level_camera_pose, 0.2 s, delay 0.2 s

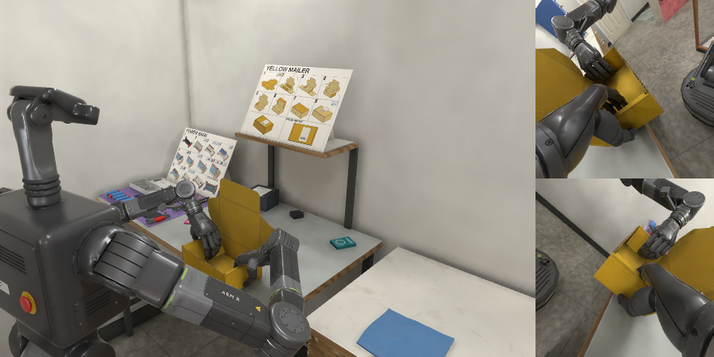R -70 705 1003, -11 99 11, -77 -15 62, 2, tips 18 44 121, 23 61 125, 4 60 124, -12 60 120, -28 59 109. L -221 690 1155, 5 100 -6, -64 8 76, 44, tips 16 -19 124, 21 -78 125, 4 -79 125, -12 -76 121, -27 -78 109. Base. Camera 720, 0 34 94, 100 0 0
R483676501489599511423485562002t500500500i500500500m500500500r500500500l500500500 L445672539505600494436508576044t500500500i500500500m500500500r500500500l500500500 B500500500

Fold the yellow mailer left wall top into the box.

R482682500491599508423488562000t501524488i498480492m500493497r500498500l500499500 L444674540506600493437509577027t500489499i500509499m500507500r500506500l500506500
